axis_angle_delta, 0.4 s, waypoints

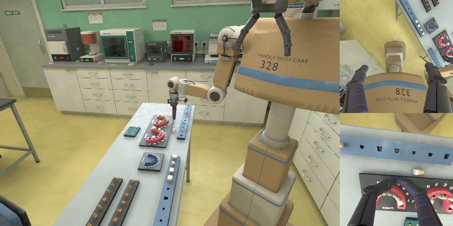R 102 -582 67, 0 0 -100, 79 61 0, 0, tips 0 -7 146, 0 7 147. L 281 -43 575, 0 0 -100, 0 -100 0, 126, tips 0 75 146, 0 -74 147. Base. Camera 899 184 679, -62 -63 -46, -70 71 -3

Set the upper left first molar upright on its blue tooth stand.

right position: 1.3 1.0 -0.5; rotation: 0.12 0.11 -0.99 0.5; gripper: 3.5; thumb: 0.0 -2.1 0.0; index: 0.0 2.1 0.0
left rotation: 0.94 0.34 0.05 0.1
base: 0.0 0.0 0.0
